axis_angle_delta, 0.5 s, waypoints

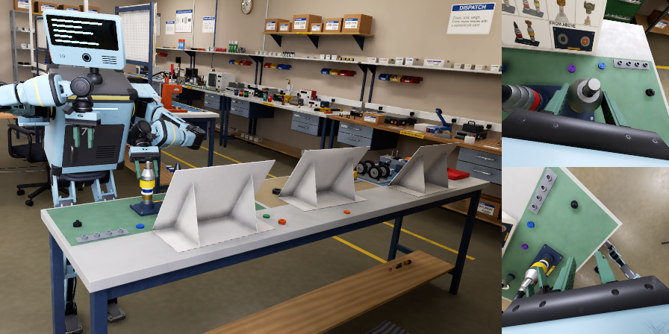R 501 -157 1091, 1 0 -100, -59 -80 -1, 36. L 560 66 965, 67 -11 -73, -16 -99 0, 57. Base. Camera 2032 -563 1438, -77 59 -25, 59 80 9

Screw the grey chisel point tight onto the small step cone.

right position: 0.1 0.0 -0.1; rotation: 0.00 1.00 -0.01 0.1; gripper: 3.6
left position: 0.1 0.0 -0.3; rotation: 0.85 0.51 0.09 0.5; gripper: 7.3
base: 0.0 0.0 0.0
